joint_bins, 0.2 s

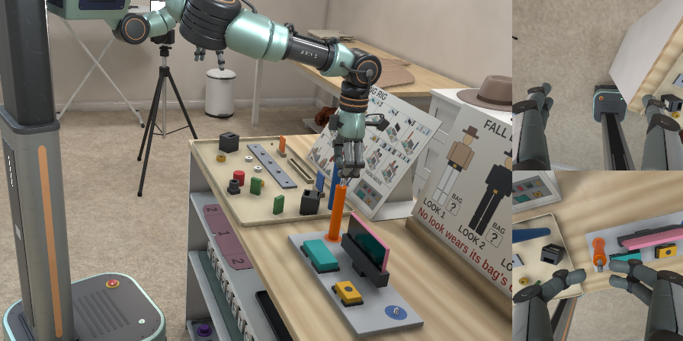R joints -8 73 69 77 -76 98, 363 -683 180, 0 0 -100, -48 -88 0, 28, tips 0 -23 130, 12 22 131, -12 22 131. L joints 33 -8 83 -7 -115 91, 567 183 218, 0 0 -100, 0 -100 0, 126, tips 0 75 145, 12 -74 147, -12 -74 147. Torso joints 846. Base. Camera -452 -1385 643, 58 71 -41, 80 -60 8

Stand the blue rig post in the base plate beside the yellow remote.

129 135 139 131 122 104 58 128 128 128 128 128 128 128 128 128 128 128 128 128 128 128 255 128 128 128 128 128 128 128 128 128 128 128 128 128
